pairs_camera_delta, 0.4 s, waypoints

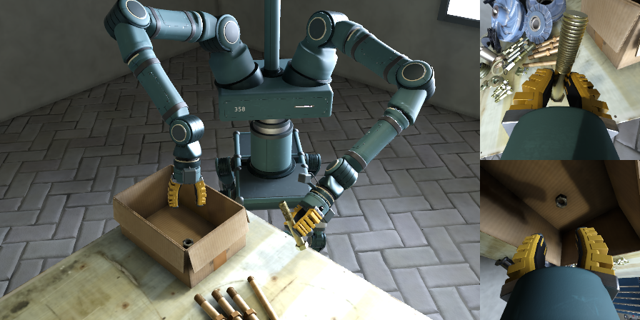R -142 111 1211, -4 96 29, 97 -4 25, 46. L 142 176 1169, -66 70 -27, -41 -5 91, 16. Camera 933, -3 -82 -57

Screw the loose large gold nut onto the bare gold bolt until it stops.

R: position x=+41 y=-70 z=+34 rotation rx=-4.3 ry=+18.4 rz=+13.4 grip=-2 | L: position x=+0 y=-1 z=+0 grip=-9
